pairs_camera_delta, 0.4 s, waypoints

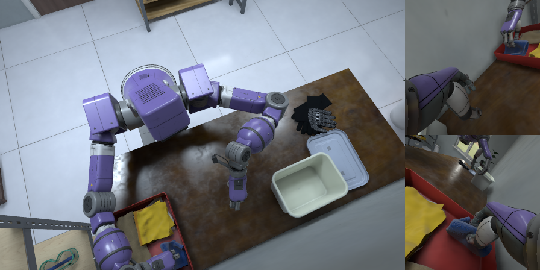R -132 479 1027, 12 36 92, 92 -39 3, 7, tips 16 37 123, 23 59 125, 6 59 124, -10 43 56. L 118 243 1037, 1 45 89, -8 -89 45, 44, tips 15 -17 124, 24 -76 125, 7 -76 125, -10 -40 66. Base. Camera 1200, 0 -35 -94

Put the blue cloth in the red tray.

R: position x=-14 y=+9 z=+9 rotation rx=+0.0 ry=+0.2 rz=-0.1 grip=-7 thumb thumb_x=+1 thumb_y=+10 thumb_z=-3 index index_x=-1 index_y=-6 index_z=-2 middle middle_x=+0 middle_y=-5 middle_z=-2 ring ring_x=+0 ring_y=+0 ring_z=+0 | L: grip=+1 thumb thumb_x=+0 thumb_y=+0 thumb_z=+0 index index_x=+0 index_y=+0 index_z=+0 middle middle_x=+0 middle_y=+0 middle_z=+0 ring ring_x=+0 ring_y=+0 ring_z=-1 | base forward=-1 left=+0 turn_left=+0.0
